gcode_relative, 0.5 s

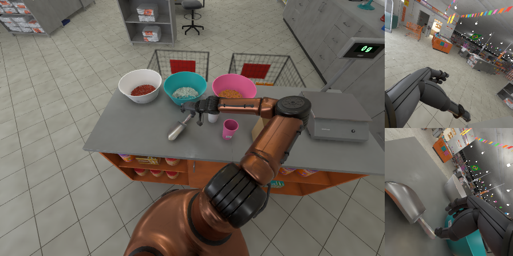R 476 -379 121, 27 -4 -96, 91 34 24, 42, tips 12 11 104, 18 67 105, 4 66 105, -10 67 102. L 498 396 347, 73 -63 -28, -64 -77 7, 81, tips 13 10 103, 18 -89 104, 3 -89 105, -11 -90 102. Camera 35 -46 770, 44 -37 -82, -64 -77 0

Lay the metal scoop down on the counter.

T1 G91 G1 X0.0 Y-0.1 Z31.4 A0.0 B0.0 C0.0 S42.0
T2 G91 G1 X0.1 Y-0.1 Z0.0
